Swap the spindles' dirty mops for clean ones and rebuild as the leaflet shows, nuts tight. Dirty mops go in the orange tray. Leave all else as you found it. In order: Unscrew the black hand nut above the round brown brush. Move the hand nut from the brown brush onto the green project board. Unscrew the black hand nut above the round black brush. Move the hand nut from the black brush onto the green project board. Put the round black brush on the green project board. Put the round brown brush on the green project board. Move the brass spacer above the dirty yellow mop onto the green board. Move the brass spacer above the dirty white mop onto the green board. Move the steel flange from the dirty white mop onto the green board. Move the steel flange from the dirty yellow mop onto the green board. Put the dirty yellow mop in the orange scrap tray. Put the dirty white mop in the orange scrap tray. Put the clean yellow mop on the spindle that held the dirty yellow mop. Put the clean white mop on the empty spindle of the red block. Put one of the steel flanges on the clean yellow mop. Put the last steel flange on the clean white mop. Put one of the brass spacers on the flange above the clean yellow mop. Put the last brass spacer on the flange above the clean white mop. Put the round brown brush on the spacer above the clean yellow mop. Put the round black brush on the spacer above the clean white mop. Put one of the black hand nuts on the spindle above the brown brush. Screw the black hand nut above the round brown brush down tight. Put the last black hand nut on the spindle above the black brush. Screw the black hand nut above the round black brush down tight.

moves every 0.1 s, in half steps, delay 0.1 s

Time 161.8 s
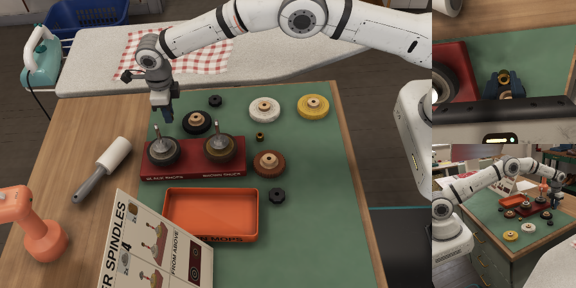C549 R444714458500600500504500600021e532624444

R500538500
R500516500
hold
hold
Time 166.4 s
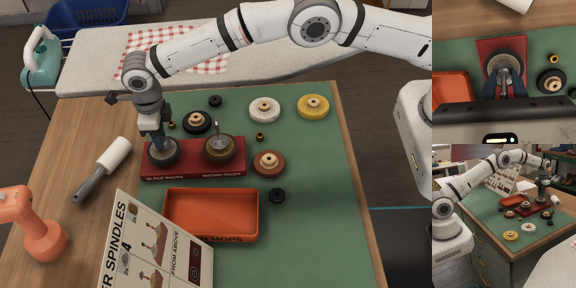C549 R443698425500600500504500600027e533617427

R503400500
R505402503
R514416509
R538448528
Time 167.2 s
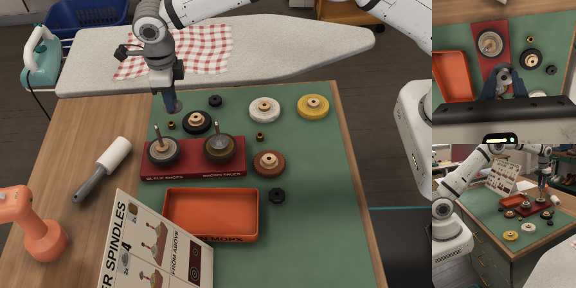C549 R456676435500600500504500600027e545597431

R574562555
R569568553
R568568552
R567570553
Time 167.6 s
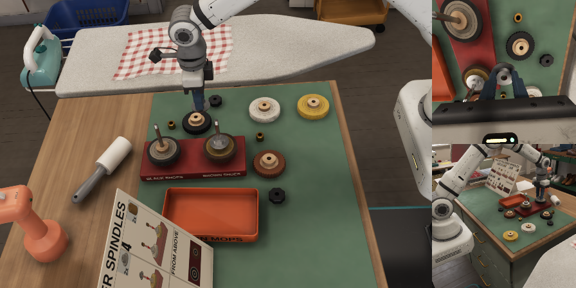C549 R472690447500600500504500600027e553588437

R565570552
R554576543
R541580531
R522580515
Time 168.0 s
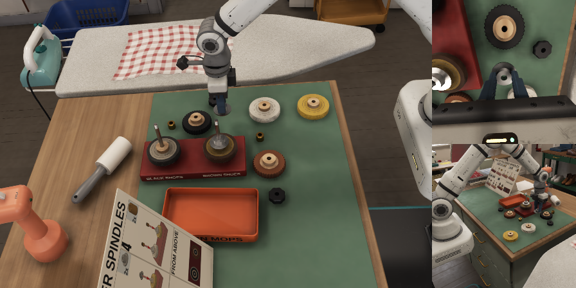C549 R484705456500600500505500600027e555587443

R507572505
R500554500
R500534500
R500516500
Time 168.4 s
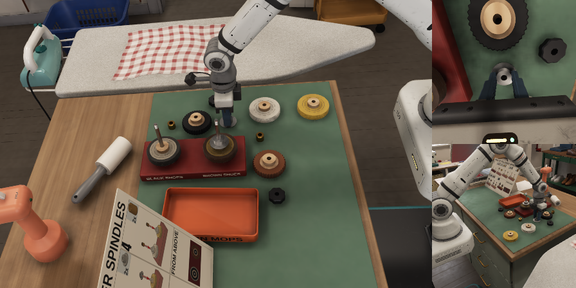C549 R486719458500600500505500600027e549593445

hold
hold
R501502499500498500521
R501500499
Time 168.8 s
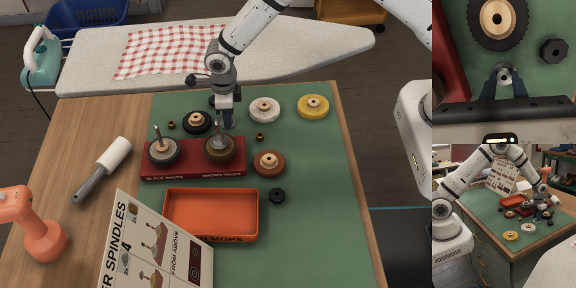C549 R486720458500600500505500600027e549594445

R501500499500500500500
R500496500
R500474500
R501450499
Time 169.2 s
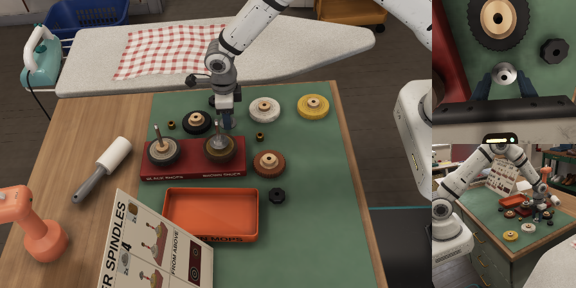C549 R486719458500600500504500600048e549594445

R508432482
R518428460
R525436435
R533450417
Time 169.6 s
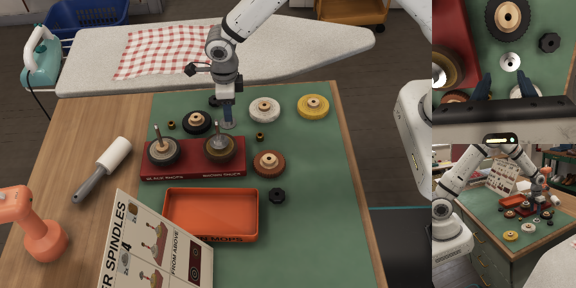C549 R488706452500600500504500600048e555586442

R533456408
R532458407
R519464416
R498472426
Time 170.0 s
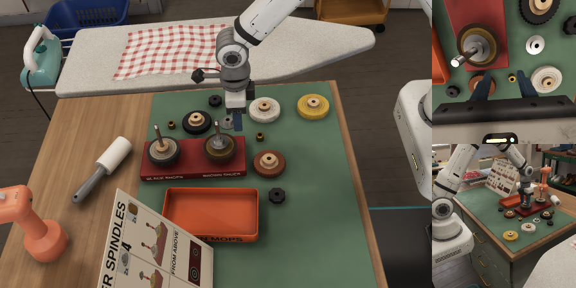C549 R494696433500600500504500600048e564578432

R462486451
R433498474
R434506492
R450506499
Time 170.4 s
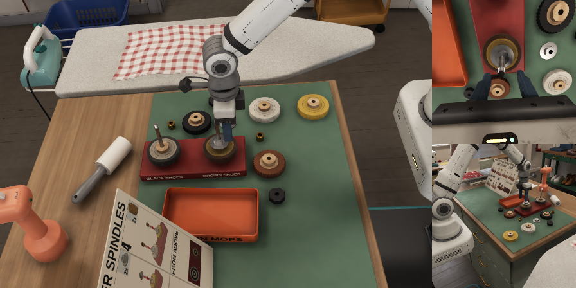C549 R485694424500600500504500600048e562579427

R477502502
R493500501
hold
hold
R500514500
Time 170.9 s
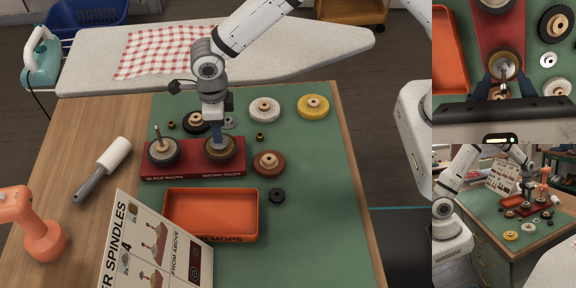C549 R481695424500600500504500600048e557583427

R499530499
R499534499
R500528500
R501516501
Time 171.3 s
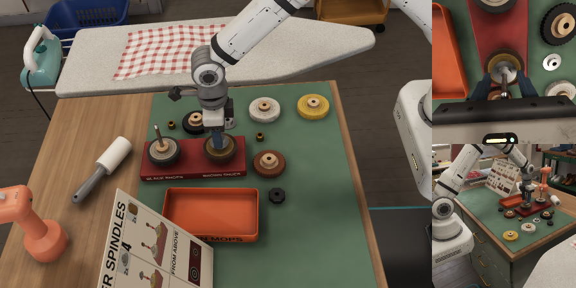C549 R481700424500600500504500600048e555585427

hold
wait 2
R501500499500500500460
R501500499500500500460
R500500500500500500460
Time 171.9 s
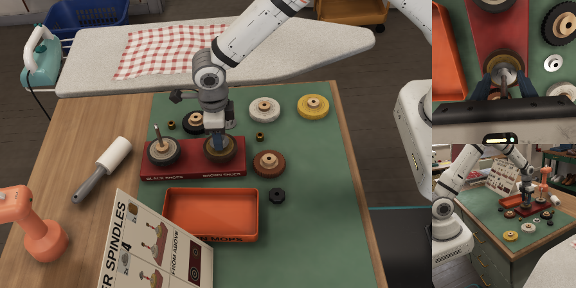C549 R481702424500600500504500600048e554586427

R500498500500500500461
hold
hold
R500484500
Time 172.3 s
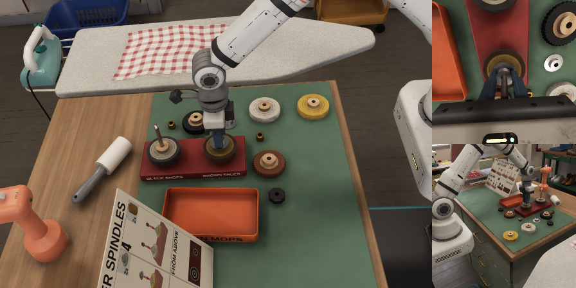C549 R481702424500600500504500600027e554586427

R500458500
R500426500
R501402501
R504396502
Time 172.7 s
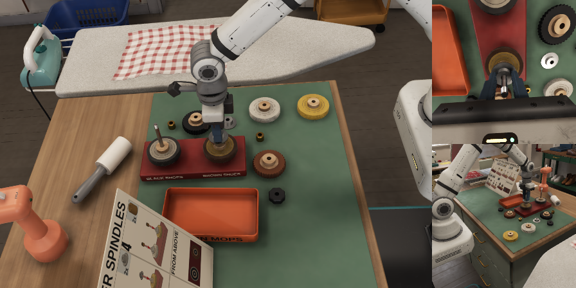C549 R481694424500600500504500600027e558583427

R512408505
R535436512
R567472523
R589508530
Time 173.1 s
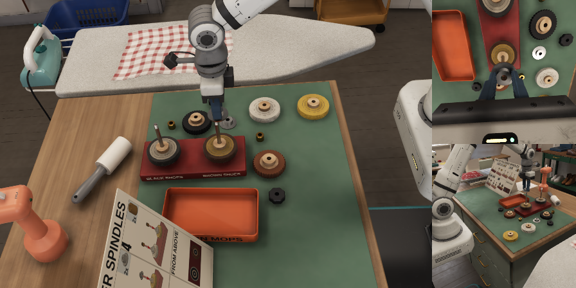C549 R484675425500600500504500600027e567575428

R596538532
R589560530
R582576528
R577584525
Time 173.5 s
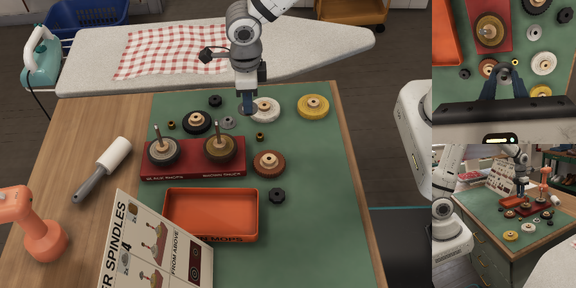C549 R503682432500600500504500600027e578568430

R574586525
R567586523
R554588518
R535588512
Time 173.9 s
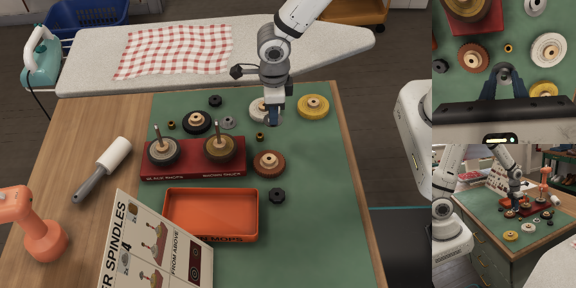C549 R518700437500600500504500600027e577569433

R515584505
R504568502
R503548500
R501526499
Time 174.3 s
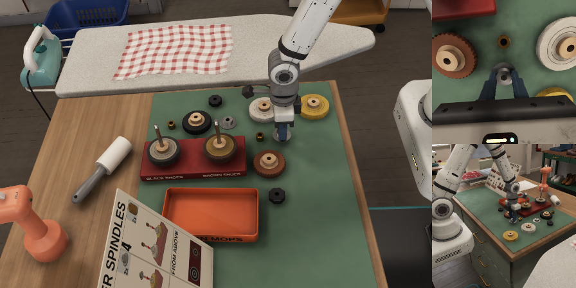C549 R522717438500600500504500600027e566576435

hold
R500504500
hold
hold
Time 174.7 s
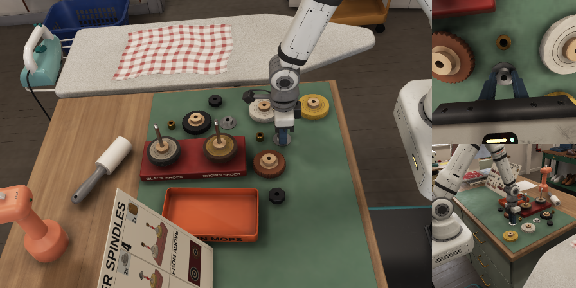C549 R523720438500600500504500600027e563578435

R500502500500500500525
R500500500
hold
R500494500
R500470500
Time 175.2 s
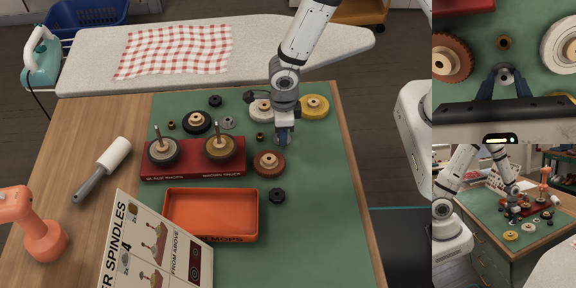C549 R523720438500600500504500600040e563578435

R497444500500502500500
R492428497499516496500
R485426492498532489500
R474434489495554483500
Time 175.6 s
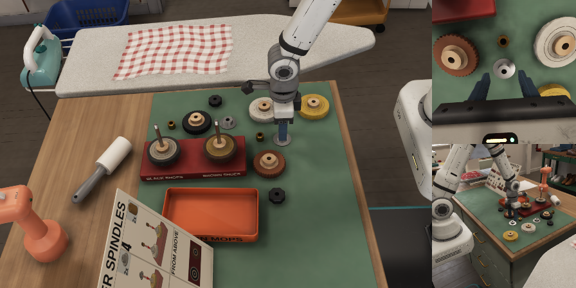C549 R522711438501600500509500600052e570573434

R467442484493570477500
R461446481489578475500
R460446479486578478500
R459446478483578481500
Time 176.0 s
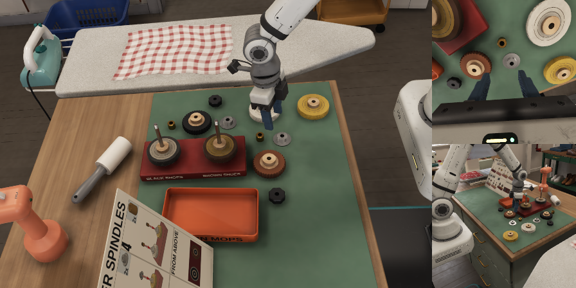C549 R515698435514599491552500585052e571572434

R459446475480578483500
R456446475477578486500
R452446476475578490500
R447452477473578494500
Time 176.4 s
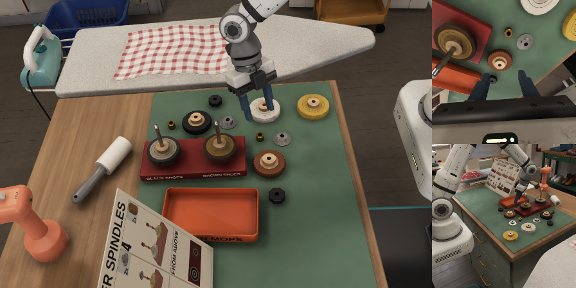C549 R506686430515594469590500544052e570574437

R439462477475574496500
R423474477483546499500
R411484478493518501500
R420496480
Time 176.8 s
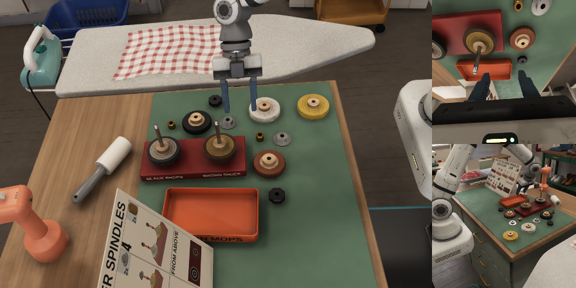C549 R493678425498587451600500497052e569574440

R444502486
R473502494
hold
R500500500
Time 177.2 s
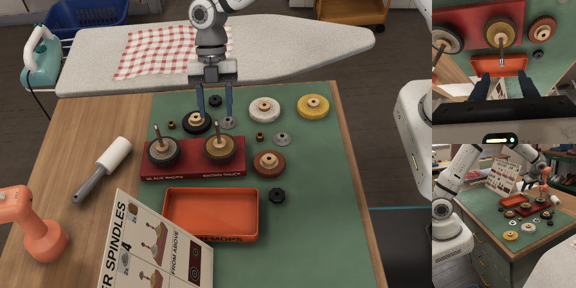C549 R481677422498587450600500495052e562580439

hold
R500502500
R500518500
R499540499
R497564500
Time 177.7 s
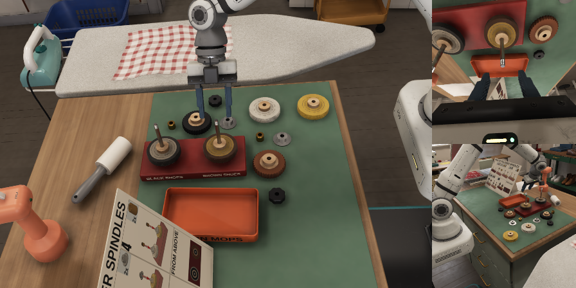C549 R481679422497587450600501496052e561580439

R497578500
R501586501
R503580500
R500562500500500500500
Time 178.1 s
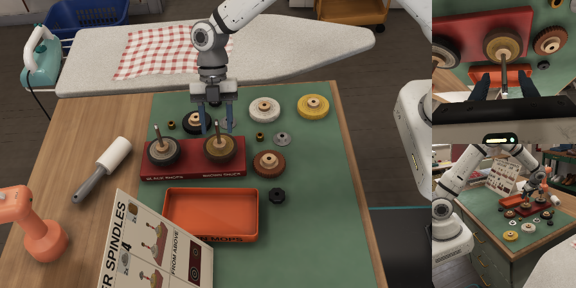C549 R480694422498587450600500496052e555587440

R500540500
R500518500
hold
R500500500
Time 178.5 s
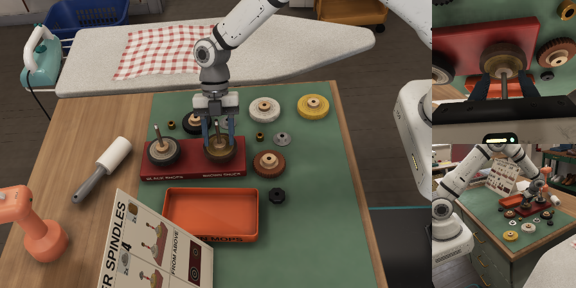C549 R480704422498586450600500496052e550591441

hold
R500500500500500500460
R500498500500500500460
R500498500500500500460
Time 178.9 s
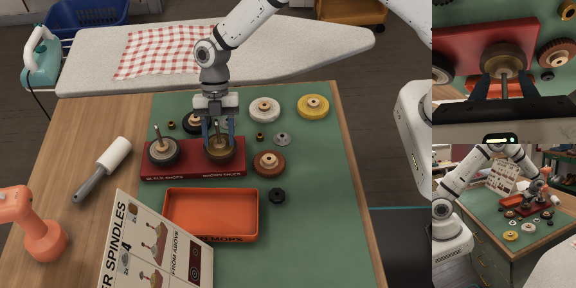C549 R480704422498587450600500496050e550591441

R500500500500500500460
hold
hold
R501496501
R501476501
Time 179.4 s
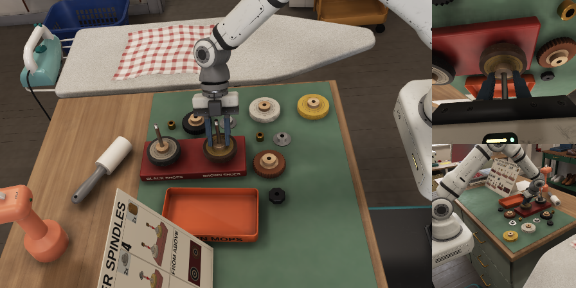C549 R480704422498587450600500496033e550591441

R500448500
R501420499
R501402499
R500394500
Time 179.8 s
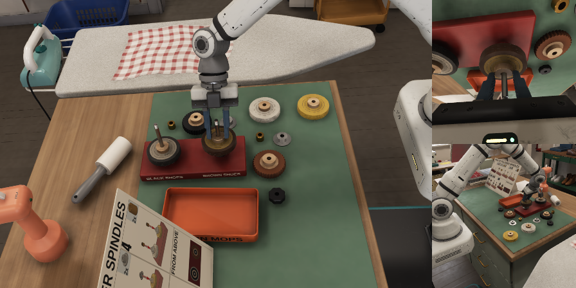C549 R480694422498587450600500495033e555587440

R501396499
R502412490
R503432473
R507464442
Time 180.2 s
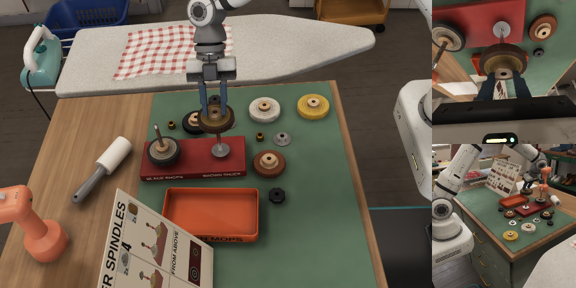C549 R481673422497587450600500496033e563579439

R510490413
R513508397
R511522396
R511542404
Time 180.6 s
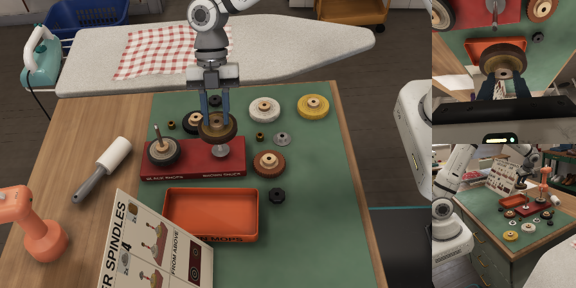C549 R482670406498587450600500496033e566576432

R510562416
R510578427
R508586437
R509590444
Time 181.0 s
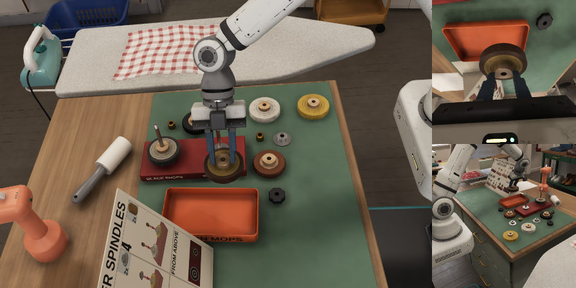C549 R484682388498587450600500496033e562579424

R505588452
R504570469
R504548486
R501522499
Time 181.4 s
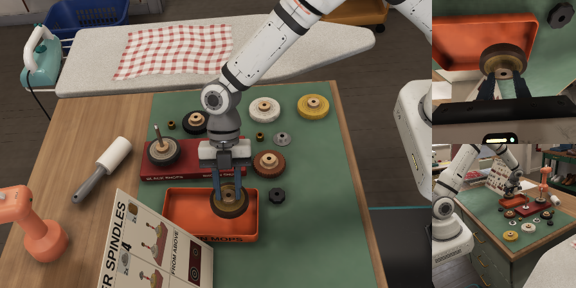C549 R485699378498587450600500496033e555586418

R501508501
hold
hold
hold
